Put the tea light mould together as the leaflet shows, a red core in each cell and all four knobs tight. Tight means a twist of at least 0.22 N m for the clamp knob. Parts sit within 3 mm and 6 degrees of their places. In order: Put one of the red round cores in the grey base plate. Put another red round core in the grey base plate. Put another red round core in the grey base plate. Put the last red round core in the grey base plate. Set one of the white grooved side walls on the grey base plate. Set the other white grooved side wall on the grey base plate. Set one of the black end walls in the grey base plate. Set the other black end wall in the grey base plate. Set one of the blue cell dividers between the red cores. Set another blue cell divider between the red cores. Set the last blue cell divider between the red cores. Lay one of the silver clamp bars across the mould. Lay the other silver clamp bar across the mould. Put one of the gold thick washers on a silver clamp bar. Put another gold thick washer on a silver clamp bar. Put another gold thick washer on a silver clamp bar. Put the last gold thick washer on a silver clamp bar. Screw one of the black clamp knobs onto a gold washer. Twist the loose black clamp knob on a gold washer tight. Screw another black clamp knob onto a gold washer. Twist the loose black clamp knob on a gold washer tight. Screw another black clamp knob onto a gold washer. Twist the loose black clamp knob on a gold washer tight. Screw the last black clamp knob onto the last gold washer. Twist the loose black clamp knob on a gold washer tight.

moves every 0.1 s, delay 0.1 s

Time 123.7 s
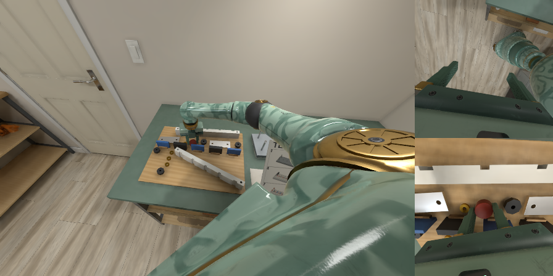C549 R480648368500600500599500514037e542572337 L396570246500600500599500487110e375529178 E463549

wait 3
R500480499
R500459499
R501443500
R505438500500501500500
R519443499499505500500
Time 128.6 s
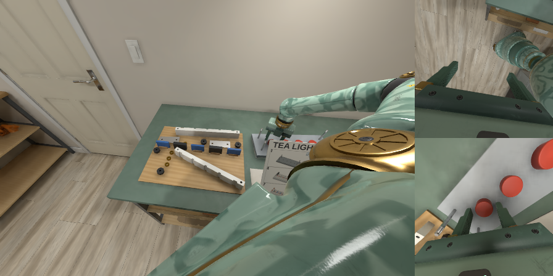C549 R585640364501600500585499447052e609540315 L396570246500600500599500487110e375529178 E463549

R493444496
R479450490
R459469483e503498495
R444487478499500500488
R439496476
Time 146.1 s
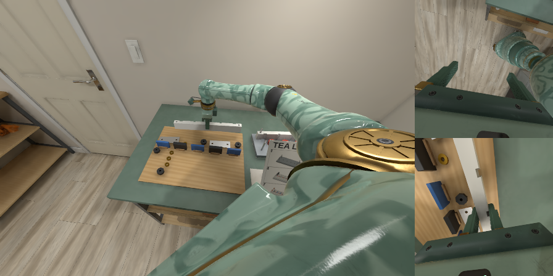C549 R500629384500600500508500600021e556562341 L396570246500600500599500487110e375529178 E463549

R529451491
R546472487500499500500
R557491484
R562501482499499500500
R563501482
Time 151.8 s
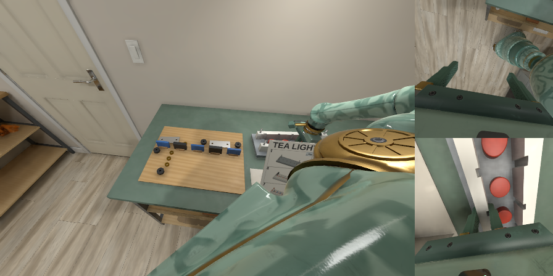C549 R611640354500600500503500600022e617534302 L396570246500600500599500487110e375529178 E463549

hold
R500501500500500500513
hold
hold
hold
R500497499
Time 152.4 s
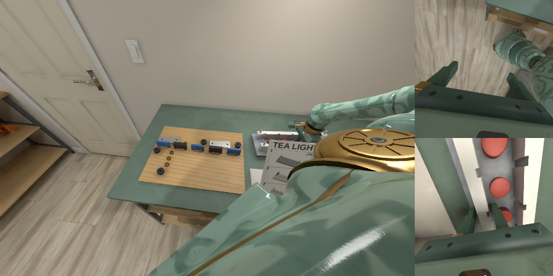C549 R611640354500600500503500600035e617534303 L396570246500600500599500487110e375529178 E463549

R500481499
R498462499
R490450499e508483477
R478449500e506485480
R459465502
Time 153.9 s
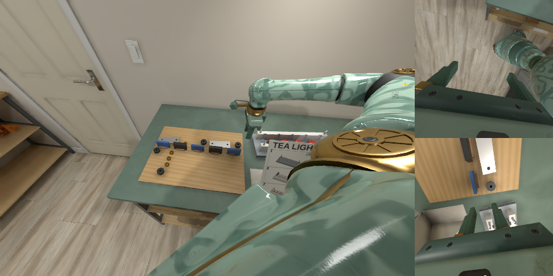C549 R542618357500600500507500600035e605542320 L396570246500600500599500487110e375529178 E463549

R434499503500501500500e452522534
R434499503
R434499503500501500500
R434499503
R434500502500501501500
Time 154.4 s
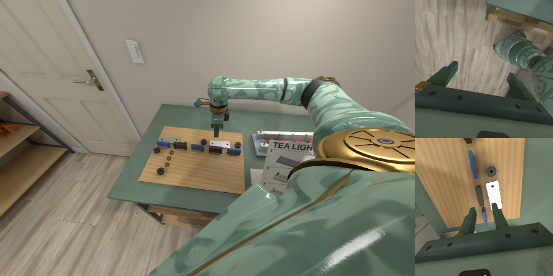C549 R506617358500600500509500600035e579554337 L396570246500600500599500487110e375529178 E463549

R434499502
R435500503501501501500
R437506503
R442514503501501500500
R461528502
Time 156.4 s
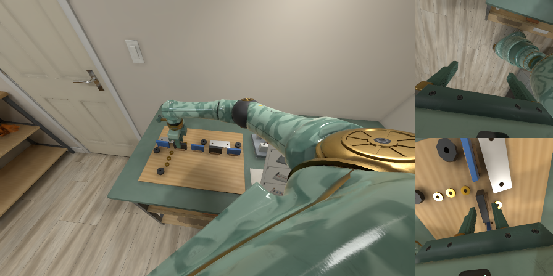C549 R464642360500600500513500599035e531570337 L396570246500600500599500487110e375529178 E463549

R500505500
hold
R501500500
R501500500500500500465
hold
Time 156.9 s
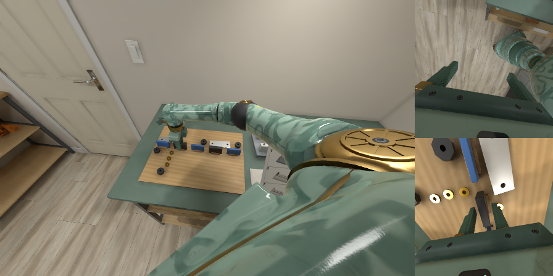C549 R464644361500600500513500599035e530572336 L396570246500600500599500487110e375529178 E463549

hold
hold
R500499499
hold
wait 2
R500480500
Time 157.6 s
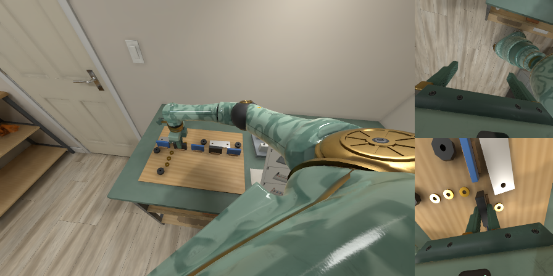C549 R464644360500600500513500599015e530572336 L396570246500600500599500487110e375529178 E463549

R500460500
R501444500
R504439499499502500500
R518443500499509500500
R536455501499517500500
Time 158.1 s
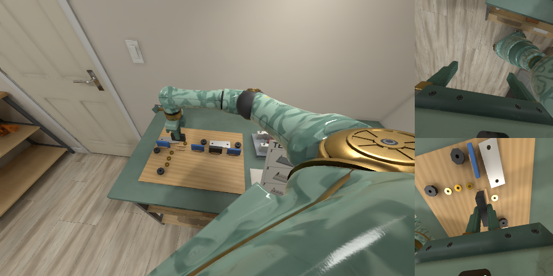C549 R465624361499600501514499599015e535562340 L396570246500600500599500487110e375529178 E463549

R553474501499522500500
R563490501499523499500
R567499501498524499500
R568500502498524500500
R568500502499524500500
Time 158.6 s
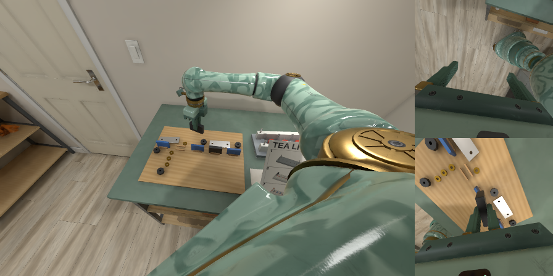C549 R491612362499600501549500587015e561553342 L396570246500600500599500487110e375529178 E463549

R568500501499524499500
R568500501499524499500
R568500501499524499500
R568500502500523500500
R568500502500523500500
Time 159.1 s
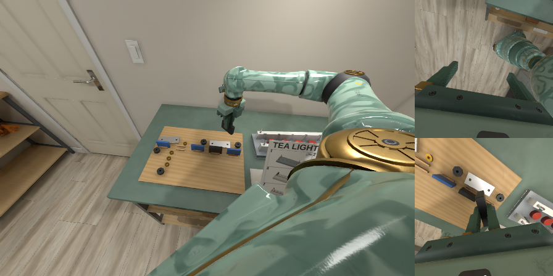C549 R527612363500600500581500558015e591547331 L396570246500600500599500487110e375529178 E463549

R567500502499524500500
R566500502499524500500
R565503502500523499500
R561507502500522499500
R545519501500518500500
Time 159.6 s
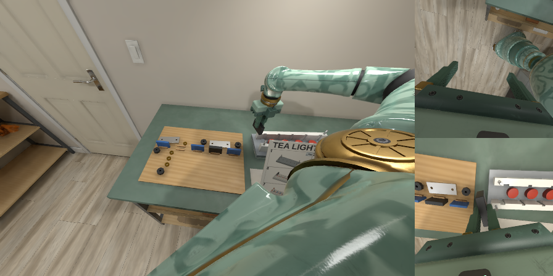C549 R562612364500600500598501518015e610537314 L396570246500600500599500487110e375529178 E463549

R526530501500514500500
R511529501500508499500
R503521500
R500511499501500500500
hold
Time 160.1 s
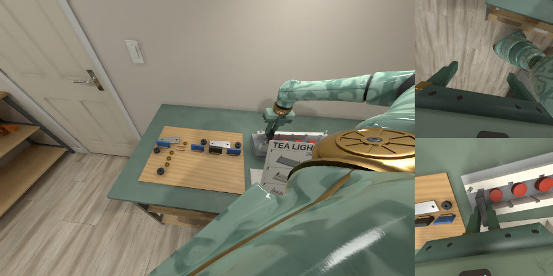C549 R575625365500600499600500497015e611536311 L396570246500600500599500487110e375529178 E463549

hold
hold
hold
hold
R499501500
R499503500500501499500
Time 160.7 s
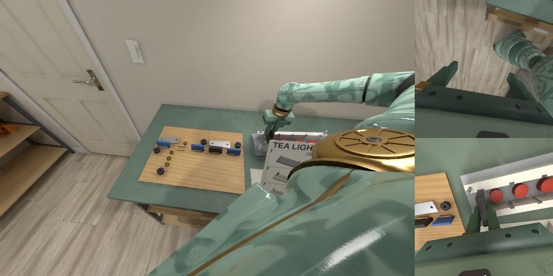C549 R575626365500600500600500497015e611536312 L396570246500600500599500487110e375529178 E463549

R499505500
R500506500
R500507500
R500507500
hold
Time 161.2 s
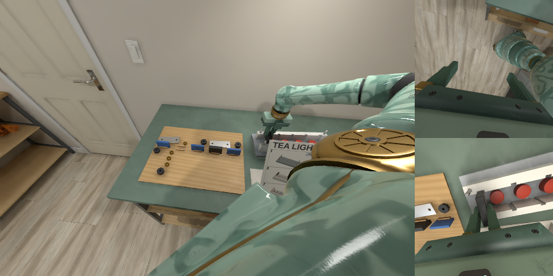C549 R575629365501600500600499497015e610537313 L396570246500600500599500487110e375529178 E463549

R500501500
hold
hold
R500505500
R500511500
R500514500
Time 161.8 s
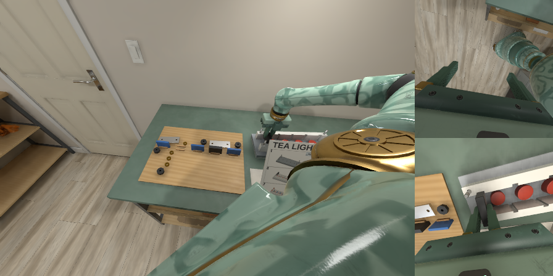C549 R575631365501600500600499496015e610538314 L396570246500600500599500487110e375529178 E463549

R500514500
R500513500
R500512500
R500509500
R500506500
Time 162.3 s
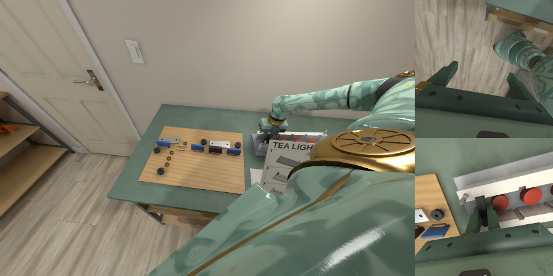C549 R575639365501600500600499497015e608541316 L396570246500600500599500487110e375529178 E463549

hold
hold
hold
R500501500500500500514
hold
hold
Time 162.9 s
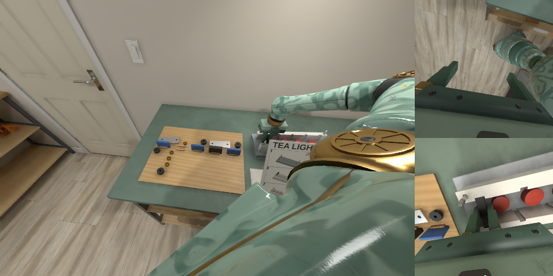C549 R575639365501600500600499497028e608541317 L396570246500600500599500487110e375529178 E463549

hold
R500489499
R500471499
R494456499500494501500e511489486
R483448497500482501500e509492489
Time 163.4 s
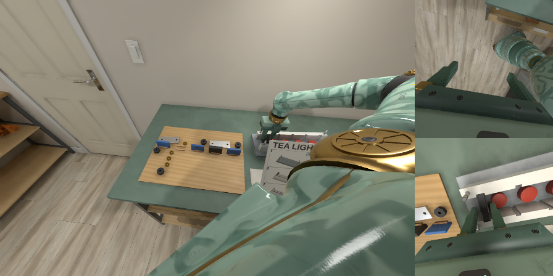C549 R575632365501600500600499497029e609539315 L396570246500600500599500487110e375529178 E463549

R466457494500472500500e501499499
R448477492500465499500
R436494490499462499505
R433498491499461500500
R433499490500461500500
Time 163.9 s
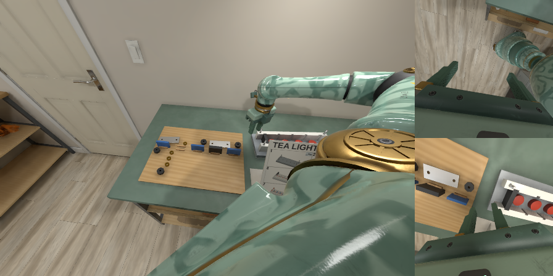C549 R551618361501600500586499552034e607540318 L396571246500600500599500487110e375529178 E463549

R434499489500462500500
R434502489500462501500
R435507490500462501500
R448518492500466500500
R468533495500475500500
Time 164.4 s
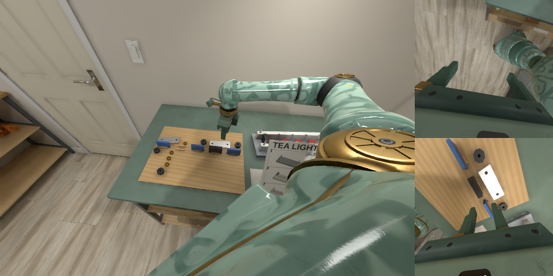C549 R516620356500600500531500595034e587550333 L396570246500600500599500487110e375529178 E463549

R487540498500485501500e484516504
R497535499
R501522500
R502510500
hold
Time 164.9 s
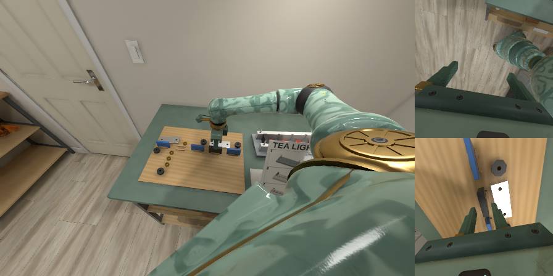C549 R510636355500600499513501599034e577558337 L396571246500600500599500487110e375529178 E463549

R501499500501500500500
hold
hold
R500504500
R499508499
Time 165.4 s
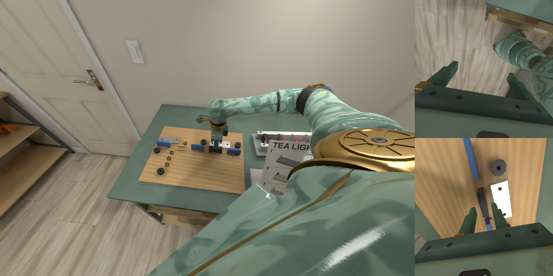C549 R510636355500600500513500599034e577559336 L396571246500600500599500487110e375530178 E463549

R499513499
R500516500
R501515500
R500511499
hold
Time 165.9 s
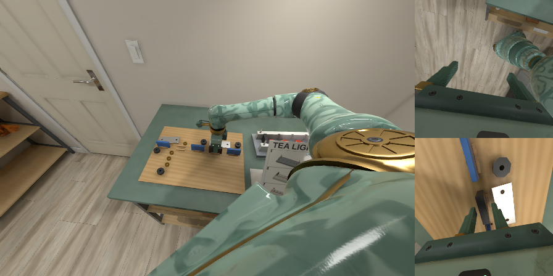C549 R510643355500600500513500599034e575562336 L396571246500600500599500487110e375529178 E463549

R500501500
hold
R501500500500500500466
hold
hold
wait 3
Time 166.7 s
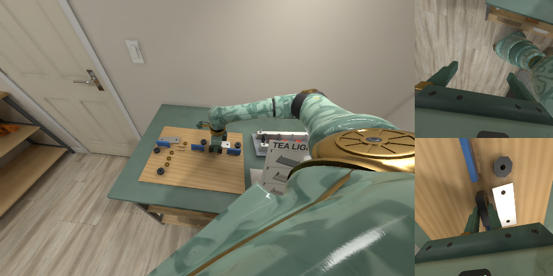C549 R510644355500600500513500599015e575562336 L396571246500600500599500487110e375529178 E463549

hold
hold
R500481500
R500460500
R500445499
R503440499499502500500
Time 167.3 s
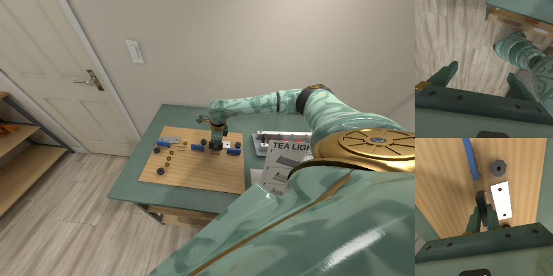C549 R510634355500600500513500599015e577559336 L396571246500600500599500487110e375529178 E463549

R518444500499508500500
R535456501499514500500
R551475502499518499500
R562490503499519499500
R566498503500519500500
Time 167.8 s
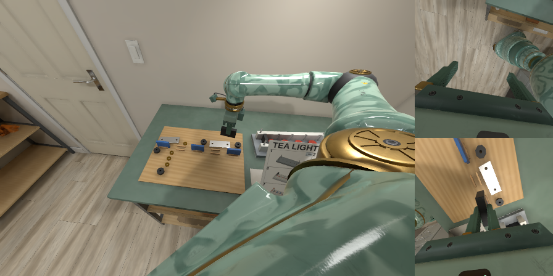C549 R526612356500600500533500594015e591547331 L396571246500600500599500487110e375530178 E463549

R566500503500519500500
R565500503500519500500
R566500503500519499500
R566499503500519499500e524486465
R566499503500519500500
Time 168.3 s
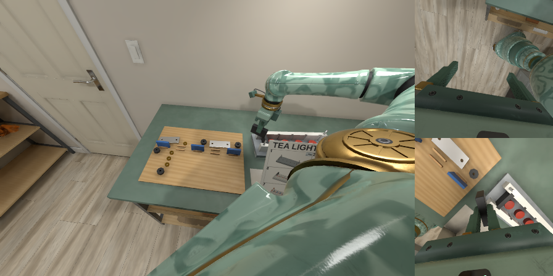C549 R562612358500600500564500577015e611536312 L396571246500600500599500487110e375530178 E463549

R565500503500519500500
R566500503500519500500
R565500503500519500500
R565500503500519500500e507496482
R565500503500519499500e505500487
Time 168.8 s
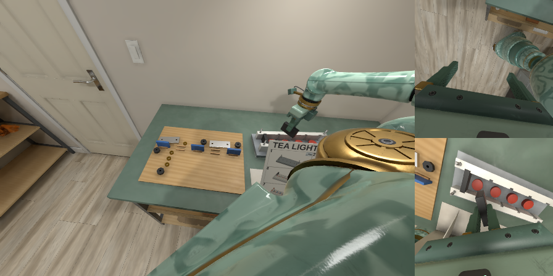C549 R596612360499600500587501550015e619530297 L396570246500600500599500487110e375529178 E463549

R565499504500519499500e503501492
R565499504500519499500e501502498
R565500503500519499500
R564504503500518499500
R559509503500518500500
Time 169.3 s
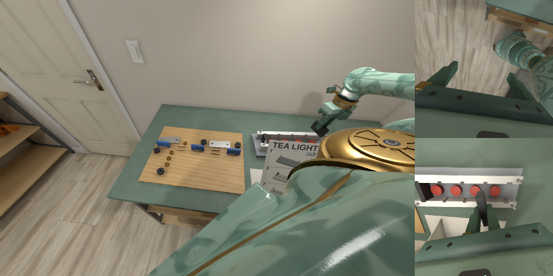C549 R631612361499600500599501517015e620531294 L396571246500600500599500487110e375530178 E463549

R542521503500515500500
R523530502500511499500
R509528502501506498500
R502520501
R499511500
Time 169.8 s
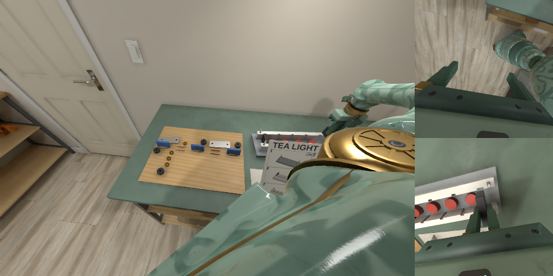C549 R647624362500600500600500497015e616538304 L396571246500600500599500487110e375529178 E463549

hold
hold
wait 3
R499500500
hold
hold
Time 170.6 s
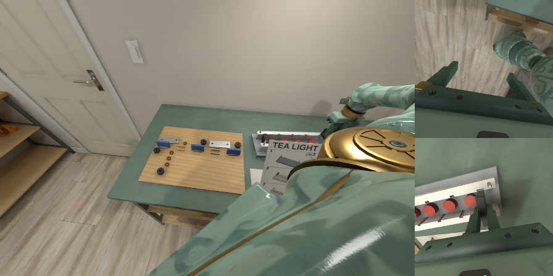C549 R647626362500600500600500497015e616539305 L396571246500600500599500487110e375529178 E463549

hold
R500500500
R500502501
R499504501
R500506501
R500507500
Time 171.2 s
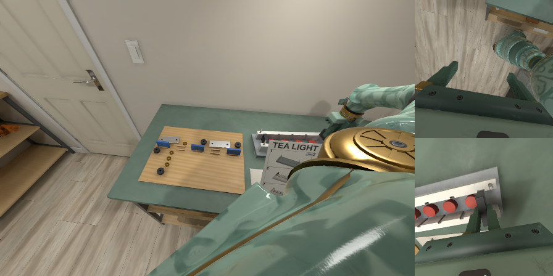C549 R646627363500600500600500497015e615539306 L396571246500600500599500487110e375529178 E463549

R500506500
hold
R500501500
hold
hold
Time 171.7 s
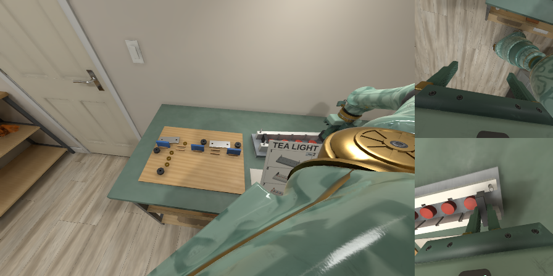C549 R647629363500600500600500497015e614540307 L396571246500600500599500487110e375529178 E463549

R500505499
R500511499
R500514500
R500513501
R499513500
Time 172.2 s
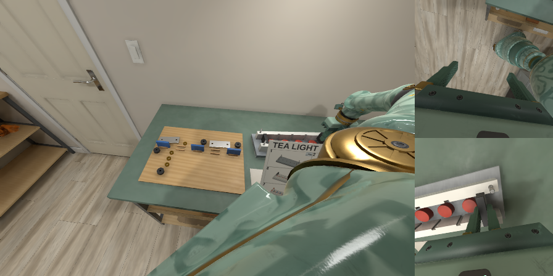C549 R646634363500600500600500497015e613542310 L396571246500600500599500487110e375529178 E463549

R500512500
R500509500
R500505500
hold
hold
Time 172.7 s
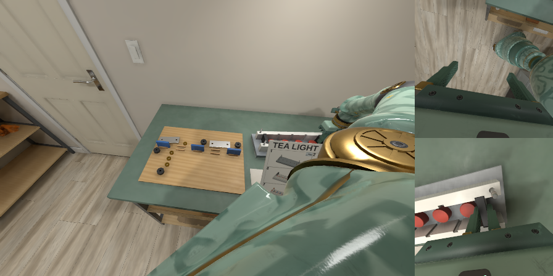C549 R646639363500600500600500497015e609545314 L396571246500600500599500487110e375529178 E463549

hold
R500501499500500500514
hold
hold
hold
R500497500
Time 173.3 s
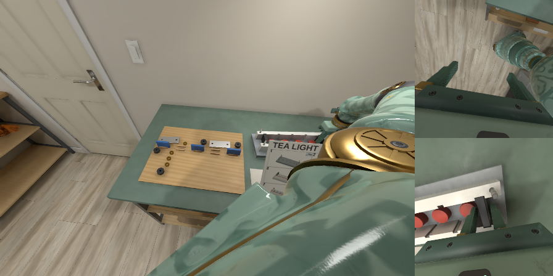C549 R646639363500600500600500497029e609545314 L396571246500600500599500487110e375529178 E463549

R499482500500500501500e512496483
R497465499499499501500
R489454498500495501500
R479450498500491500500
R461464499500487499500
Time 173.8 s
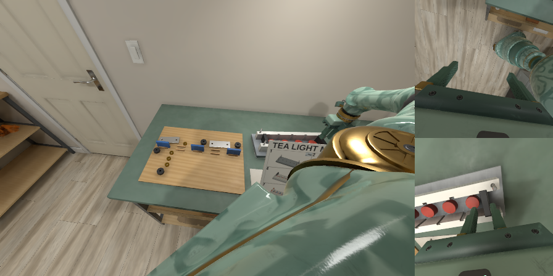C549 R644627363499600500600501500029e616541304 L396571246500600500599500487110e375530178 E463549

R445484499500485499500
R435496499500483500500
R433499498500483501500e501497497
R433500497499483501500e499501502
R433500497499483501500
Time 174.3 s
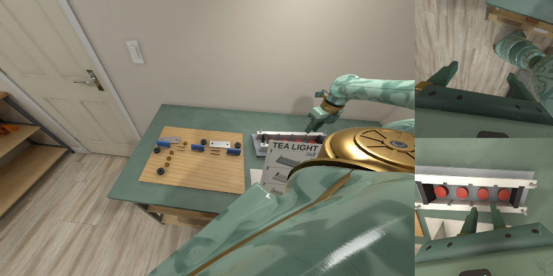C549 R617618362501600501596499527029e620534295 L396571246500600500599500487110e375530178 E463549

R432500498499483501500
R432500498499483500500
R433500497500483500500
R433500497500483501500
R434500497499483501500
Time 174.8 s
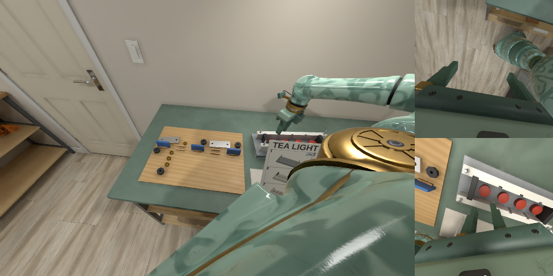C549 R582617361501600500584499555029e616535303 L396570246500600500599500487110e375529178 E463549

R434500498499483501500
R435500498500484500500
R435499497500484500500
R434499497500483500500
R434499498500483501500e460511535
